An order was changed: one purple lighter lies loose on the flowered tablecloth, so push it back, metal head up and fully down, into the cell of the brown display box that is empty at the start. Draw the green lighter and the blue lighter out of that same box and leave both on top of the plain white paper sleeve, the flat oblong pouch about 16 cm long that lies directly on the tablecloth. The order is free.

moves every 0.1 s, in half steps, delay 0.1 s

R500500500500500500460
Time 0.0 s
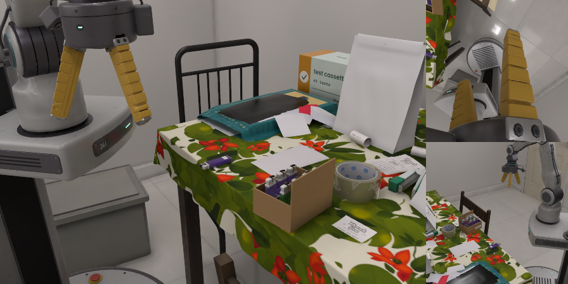C524 R463544377500600500474500403101e428452424

R505506511500502500460
R511514528500506500460
R519528553500506500460
R525544580500502500460
R531552595500496500464
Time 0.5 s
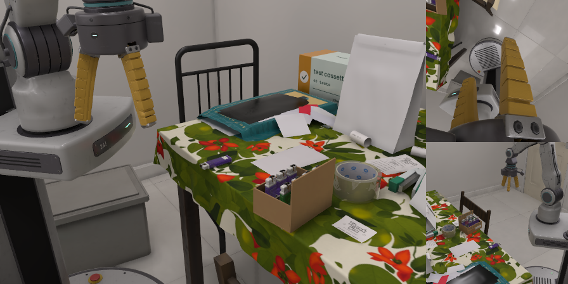C524 R466551388500600500471500404078e429451427

R532554599500492500500
R532554599500488500500
R532556599500486500500
R532556599500484500500
R531558597500482500500
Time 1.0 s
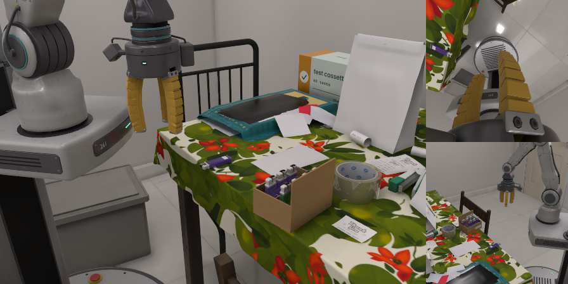C524 R474564413500600500481500402051e435452432

R531560597500482500500
R531560597500482500500
R531562595500482500500
R530564594500484500500
R531568589500488498500
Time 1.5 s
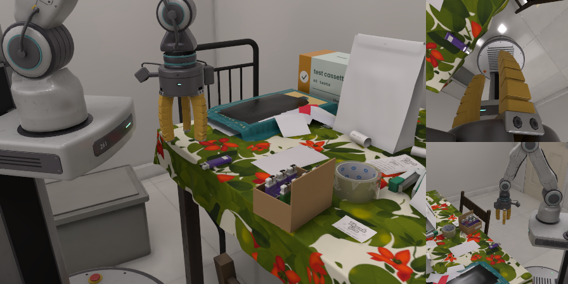C524 R482581440499600500497500400051e453458441

R530572585500492498500
R522566567500498500500
R514550540500502498500
R508530519501504498500
R504516507
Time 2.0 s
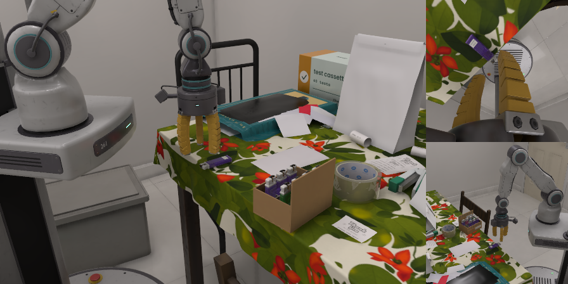C524 R488597458500600500501500400051e470471454

hold
R501502498500500500500
hold
R500500498
hold
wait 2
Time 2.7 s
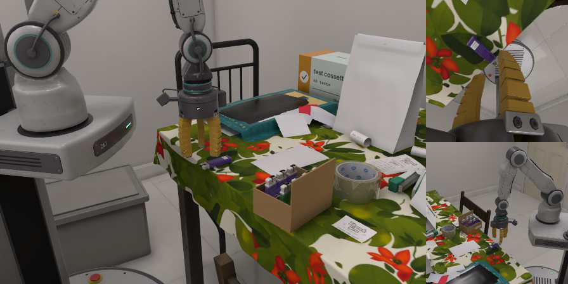C524 R488599459500600500500500400051e472473456

R499498496
hold
hold
R500504498
R502522500
R506542501500498500500
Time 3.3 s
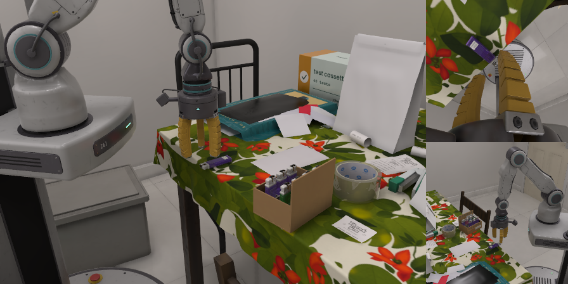C524 R488601458500600500500500400051e474475456

R504546501
R502538500500498500472
R500520498
R500506498
hold
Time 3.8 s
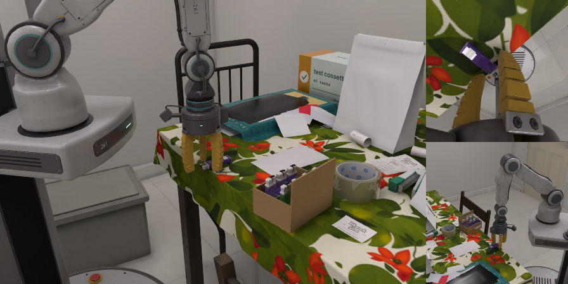C524 R489609459500600500501500400047e479482457

hold
hold
hold
hold
R500498498
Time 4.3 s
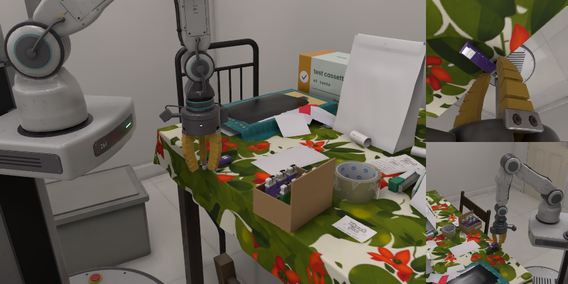C524 R489609459500600500501500400027e479482457

R501482498500496500500
R504464499501488498500
R513454501502468489500
R523452501500444484500
R533456500498434476500
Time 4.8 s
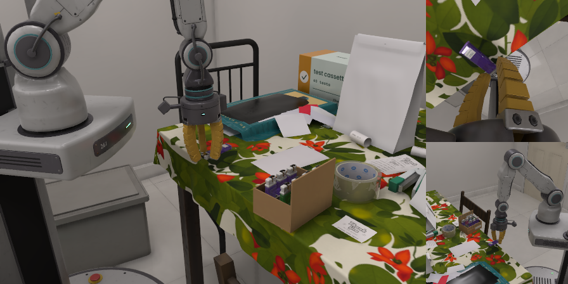C524 R491601459505600501520500402027e475476456

R537462501497434468500
R540466503494436465500
R542470503489436463500
R542474503485438462500
R544476502481440461500
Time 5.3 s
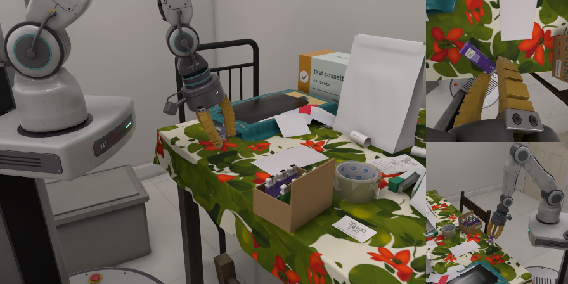C524 R501591460533594505571479432027e468469454

R544478502476442460500
R544480502472444461500
R544480502470446460500
R546482504467448456500
R546484504463452455500
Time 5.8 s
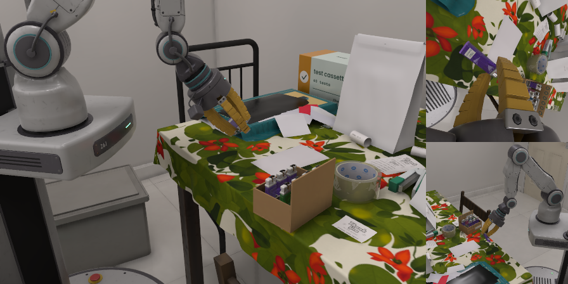C524 R515585462565575510576436491027e472473455

R546486502461456456500
R546486502456460455500
R546488504454462453500
R546490504452466454500
R544492502452472452500
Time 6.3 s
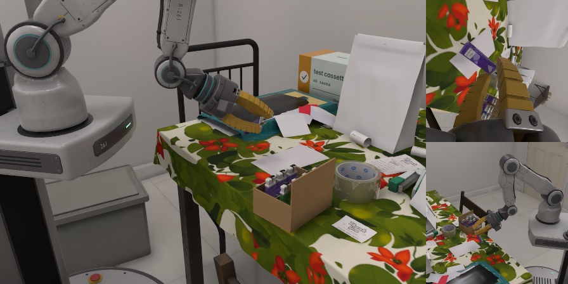C524 R526582463585551513542419542027e480483456

R544496502449476450500
R542500503447480451500
R540504503449486450500
R535510502454490451500
R525520502470496462500
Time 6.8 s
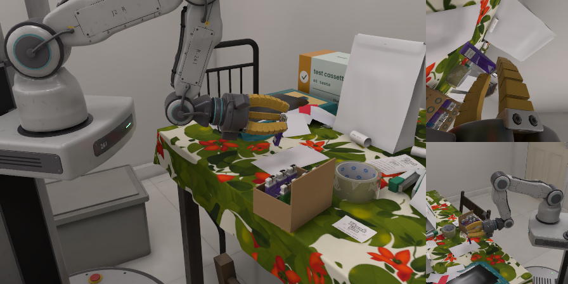C524 R539582464598511515494445583027e493511457

R515522501490500476500
R506516499499500488500
R502508500501500496500
hold
hold
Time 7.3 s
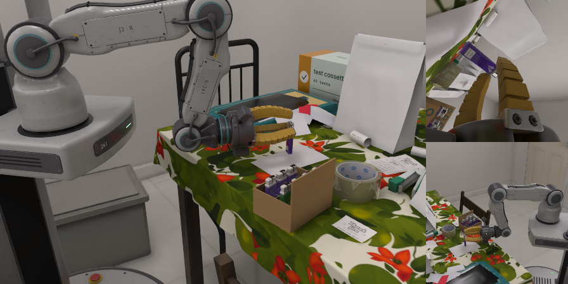C524 R541586465599499515487450586027e495522458

hold
R500510498502500500500
R500522498
R500524498
R500520498500500500517
R500510498
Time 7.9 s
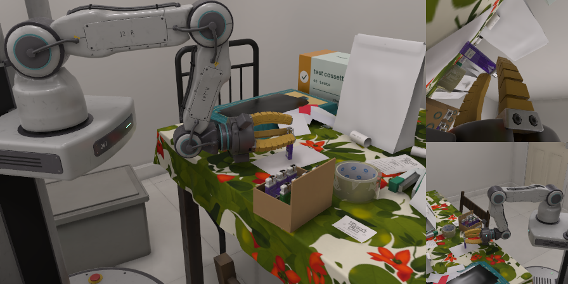C524 R541590465599499515487450585027e496526458

hold
hold
hold
hold
hold
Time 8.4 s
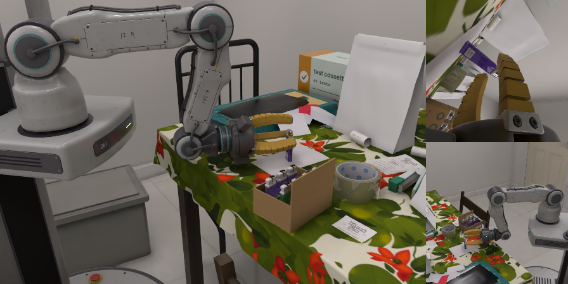C524 R541591465599499515487450585044e496527458

hold
R500500498500500502500
R500500498497500515500
R501502498495500530500
R504504499494500543500
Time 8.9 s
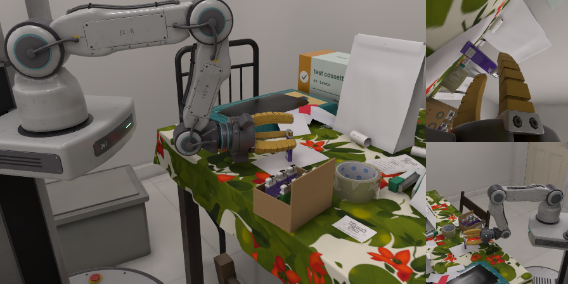C524 R541592465599507515491450586045e496524458

R504504499492500553500
R501504498491500558500
R500504498493500557500
R500504498493500557500
R500504498497504556500
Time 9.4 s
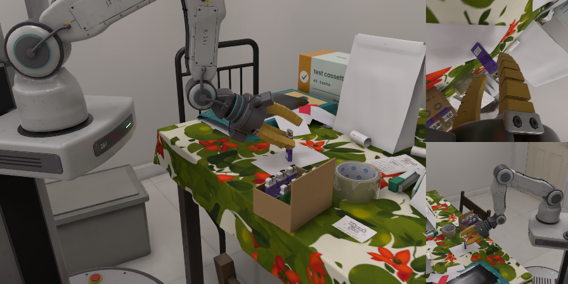C524 R543593465581558512516459590045e486491456

R499504496505512556500
R500504498513522556500
R500504498520536557500
R497504497522548557500
R497502497521558553500
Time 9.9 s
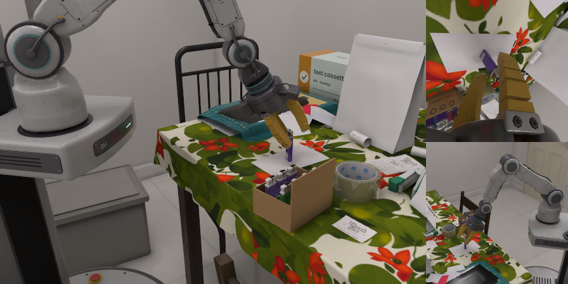C524 R543593465543590506559466574045e480483455

R495502497516562550500
R495504497511564547500
R497502497506566544500
R495500497501554533500
R496500499499536523500
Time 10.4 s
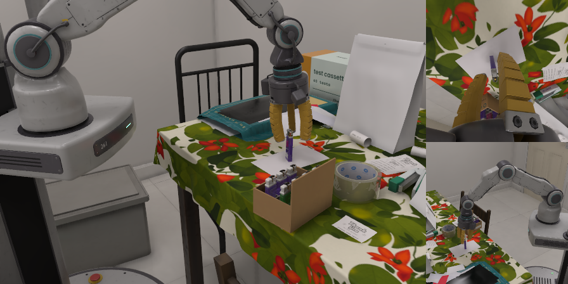C524 R543594465506600501597494524045e486493456

R498500499499518513500
R498500499499508506500
hold
hold
R498502500500500500485
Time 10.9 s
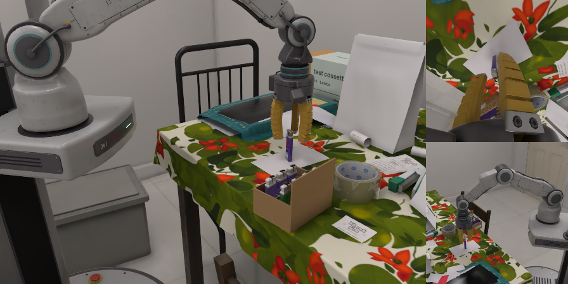C524 R542594465500600500599500515045e488496456

R497504503500500500468
hold
hold
hold
hold
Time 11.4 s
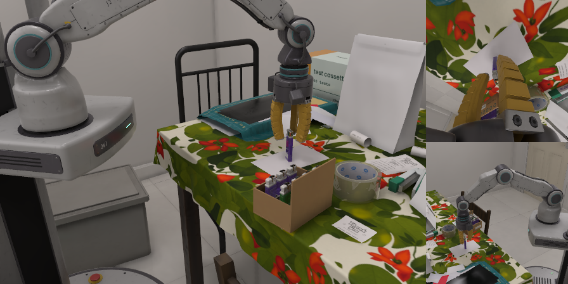C524 R542594465500600500599500515031e488496457

hold
hold
hold
R498494499
R498476492500502500500
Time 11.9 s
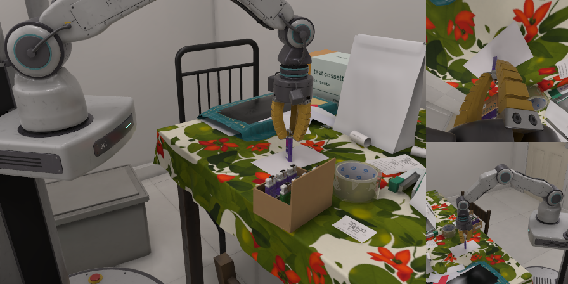C524 R542594465500600500599500515017e488496457

R498456482500510500500
R496440449500532500500
R494434415500556500500
R494438395500570500500
R492448389500574502500
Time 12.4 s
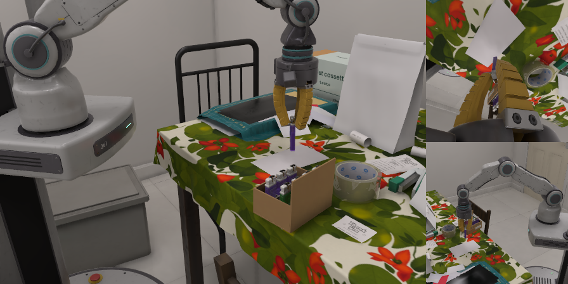C524 R541580452500600500599500484017e484488450

R491458385500576502500
R494466388500574500500
R495478417500558500500
R496490449500538500500
R498498476500520500500
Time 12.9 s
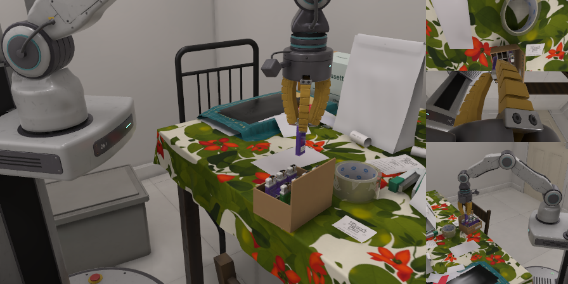C524 R540571425499600500570500429017e480483435

R499500488500508500500
hold
hold
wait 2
R500518500
R500538500
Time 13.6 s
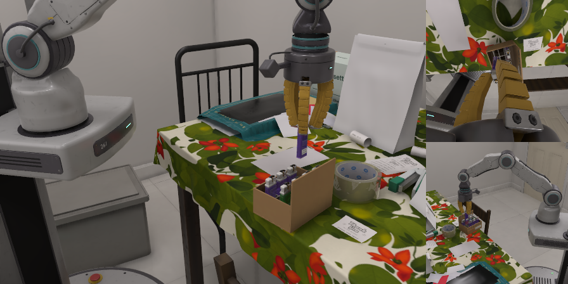C524 R540572423500600500565500424017e481484433

R500548498500500498500
R500546498
R500542498
R500538500
R500540498
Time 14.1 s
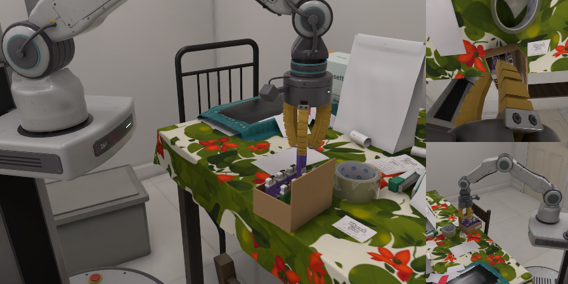C524 R540583423500600500565500424017e483488433

R500544498
R498538499
R498528499500500500510
R500514498500500500504
hold
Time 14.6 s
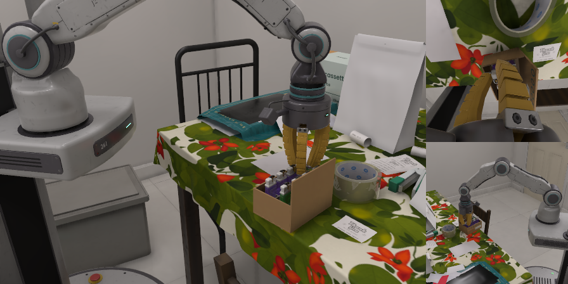C524 R540593423500600500565500424017e487494432

hold
R498498500
R498484500
R499470496
R492458483499500494500
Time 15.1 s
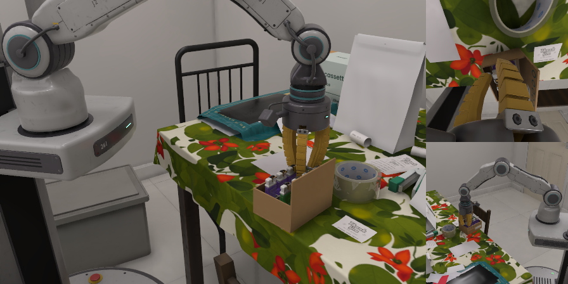C524 R540592423500600500565500424022e486492432

R484452467497502488500
R475464444495504479500
R469484429492504473500
R474496442493502477500
R485500464494500483500
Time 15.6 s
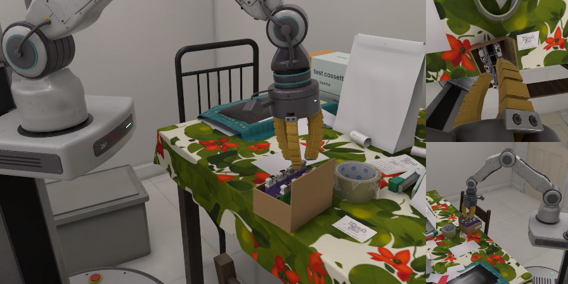C524 R534584410517598495562485423022e475479426

R493502481496500491500
R496502491
R497502495
hold
hold
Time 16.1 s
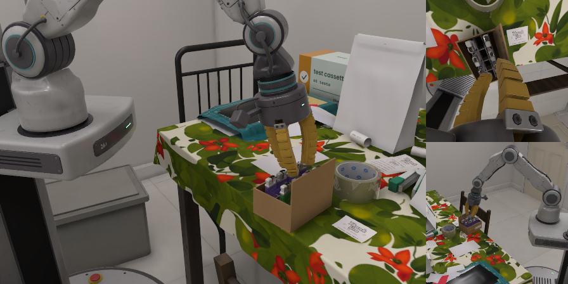C524 R533584407523597493561480424022e474478425

hold
R503510495500498498500
R506522492
R504526493500500500500
R501524496
R500520498
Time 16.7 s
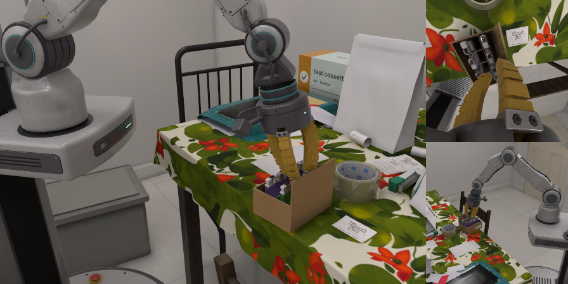C524 R534588405523597492562479424022e476481424

R500518500500500500490
R500512500
hold
hold
hold
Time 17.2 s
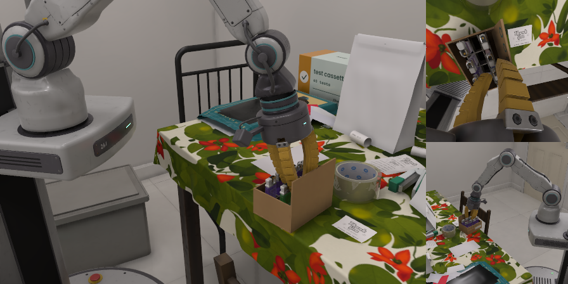C524 R534592405523597492562479424018e478483424

hold
R498496499
R498482499
R500464500
R500448500
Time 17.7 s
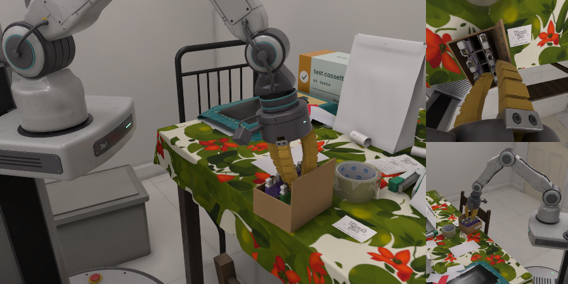C524 R534590405523597492562479424016e477482424

R498436500
R498420509500498500500
R501410522500494500500
R511430555500490502500
R523462589503484503500
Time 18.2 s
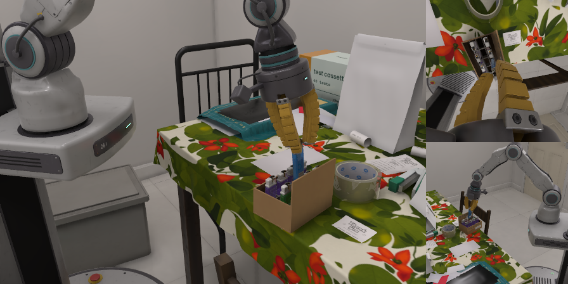C524 R534569409524597493564479426016e468470430

R529490606503482503500
R528508611502484501500
R526520611502484501500
R528526611502484501500
R526534609502486501500
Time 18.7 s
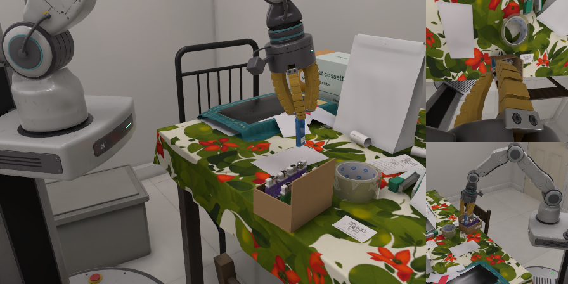C524 R542569438522598499575483437016e474474443

R525538605502486501500
R523544599502486501500
R522550591500488502500
R515548564500492502500
R506538535500496500500
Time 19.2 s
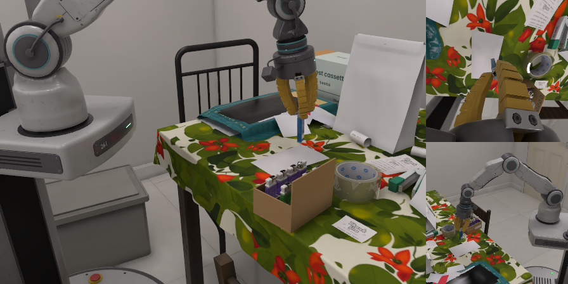C524 R548581465519598503583486446016e482486456

R501518514
R499504502
R500498498500500500500
hold
hold
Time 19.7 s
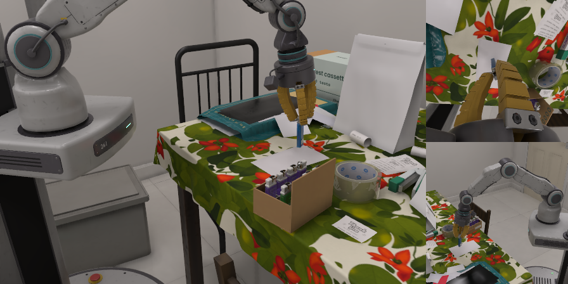C524 R549585468519598503584486447016e483487457

hold
hold
hold
hold
hold
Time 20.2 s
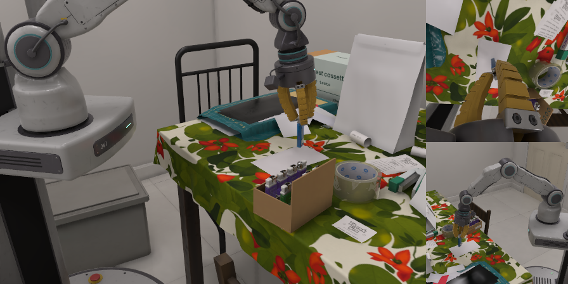C524 R549585468519598503584486447016e483487457

R500510498501508504500
R499520496501514506500
R499526496501510504500
R498526499
R498522499
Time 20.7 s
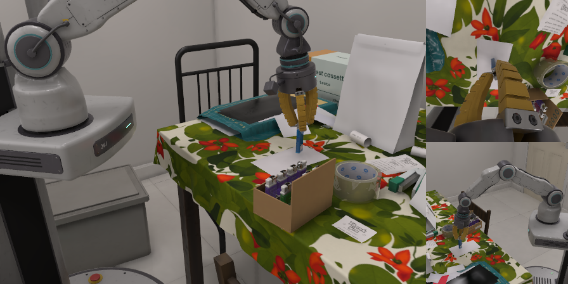C524 R549590468516599502580489441016e485491457

R500516498500500500514
R500508498
hold
hold
hold
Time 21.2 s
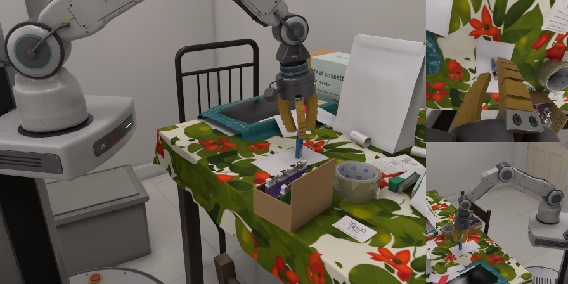C524 R549592468516599502580489441030e486493457

hold
R500496498
R500478498
R496460491
R486460456500502498500
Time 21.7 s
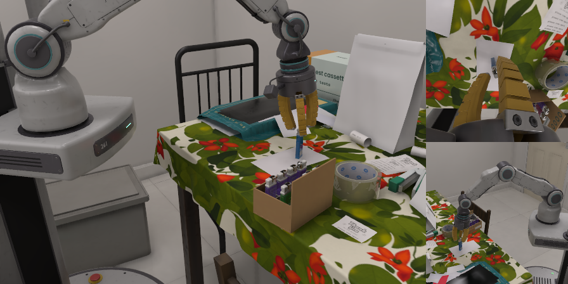C524 R549589467516599502580489441030e486492457

R472472416499506496490
R465482395499508496500
R463490387497510497500
R463496385497510497500
R460498384497512497500
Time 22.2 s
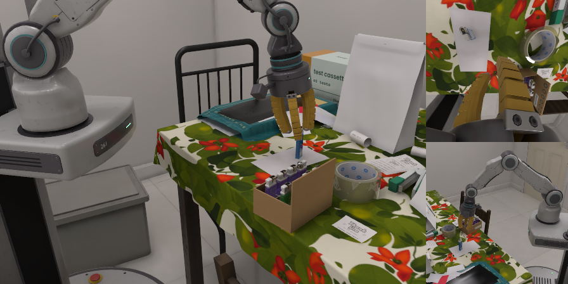C524 R540583440520598499575484436026e478479443

R462498384497514497500
R462498382497514497500
R462500382497514497500
R464502389497514497500
R472504414498512499500
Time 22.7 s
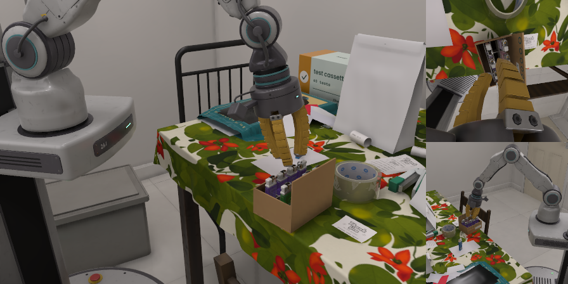C524 R530583410522597493565480427022e472476427

R480504443498508499500
R488502468
R494500483500502500500
hold
hold
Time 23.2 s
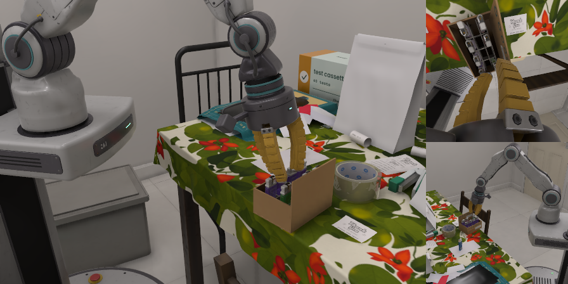C524 R527584402523597491562479424022e471476423

hold
R503512493
R506522490
R504526493
R501524498
R500520498
